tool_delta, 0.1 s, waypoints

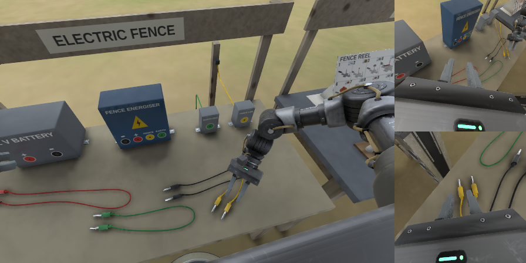R 126 633 238, -42 63 -66, -84 0 54, 30. L -462 384 227, 51 58 64, 79 0 -62, 30. Base. Camera 680, 0 77 64, 100 0 0

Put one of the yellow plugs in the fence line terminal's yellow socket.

R498501525500500500500 L500500500500500500500 B500500500
